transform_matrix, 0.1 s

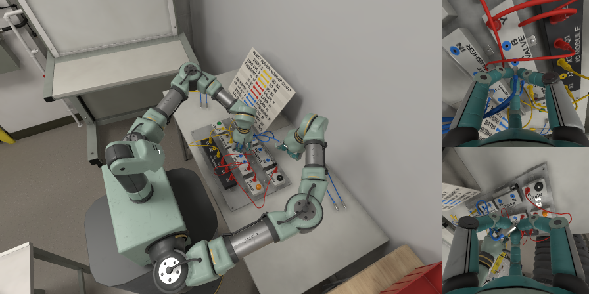R 590 44 235, 3 30 -95, -81 -55 -20, 11, tips 0 -17 132, 10 7 131, -10 6 131. L 478 208 92, 0 0 -100, -100 -9 0, 7, tips 0 12 145, 10 -5 145, -9 -6 144. Base. Camera 112 -344 1044, 24 52 -82, 91 -42 0
right matrix: 0.582 -0.813 0.026 0.590 -0.780 -0.549 0.302 0.044 -0.231 -0.196 -0.953 0.235; gripper: 0.011; thumb: 0.000 -0.017 0.132; index: 0.010 0.007 0.131; middle: -0.010 0.006 0.131
left matrix: 0.094 -0.996 -0.001 0.478 -0.996 -0.094 -0.002 0.208 0.002 0.001 -1.000 0.092; gripper: 0.007; thumb: 0.000 0.012 0.145; index: 0.010 -0.005 0.145; middle: -0.009 -0.006 0.144
base: 0.000 0.000 0.000

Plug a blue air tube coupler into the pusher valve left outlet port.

right gripper: 0.000; thumb: 0.000 -0.009 0.127; index: 0.009 0.001 0.129; middle: -0.011 0.001 0.130
left matrix: 0.094 -0.996 -0.001 0.478 -0.996 -0.094 -0.002 0.208 0.002 0.001 -1.000 0.093; gripper: 0.021; thumb: 0.000 -0.011 0.129; index: -0.020 0.011 0.120; middle: 0.018 0.012 0.121
base: 0.000 0.000 -0.001
